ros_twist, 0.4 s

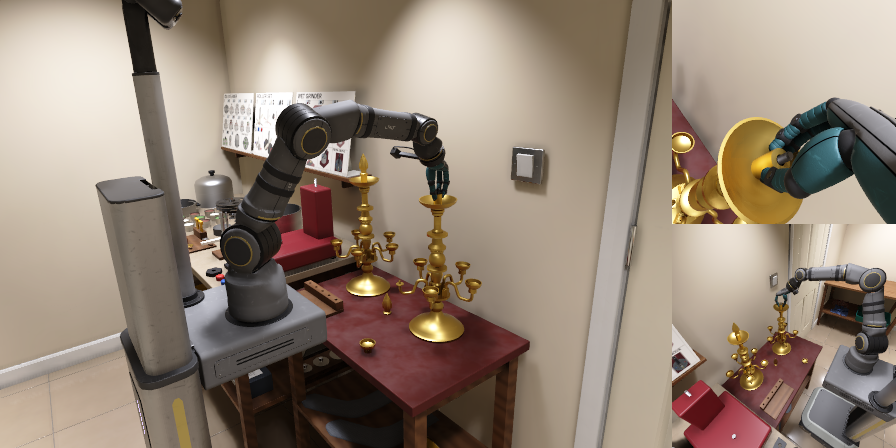R 574 -35 400, 3 3 -100, 96 27 4, 15, tips 12 25 104, 19 52 105, 6 53 105. Base. Camera -271 -860 704, 51 80 -31, 83 -55 -6

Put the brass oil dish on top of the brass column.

twist: {linear: {x: 0.001, y: 0.001, z: -0.002}, angular: {x: 0.00, y: 0.00, z: 0.00}}
gripper: {position: 0.020}
thumb: {thumb_x: -0.004, thumb_y: -0.043, thumb_z: 0.012}
index: {index_x: 0.003, index_y: 0.024, index_z: 0.007}
middle: {middle_x: 0.002, middle_y: 0.024, middle_z: 0.009}
cmd_vel: {linear: {x: 0.000, y: 0.000}, angular: {z: 0.000}}
